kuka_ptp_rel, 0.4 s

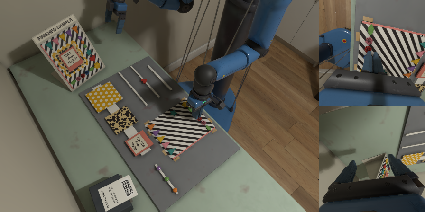R joints 25 -9 135 10 -106 -21, 397 -326 953, 37 0 -93, 0 100 0, 94. L joints 3 -16 123 -5 -102 -95, 352 251 846, 9 9 -99, 100 0 9, 6. Torso joints 703. Base. Camera 768 560 1692, -32 -43 -84, -81 59 0

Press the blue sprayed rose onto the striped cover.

L: PTP_REL {A1 0.01, A2 -0.07, A3 -0.63, A4 0.02, A5 0.69, A6 0.06}
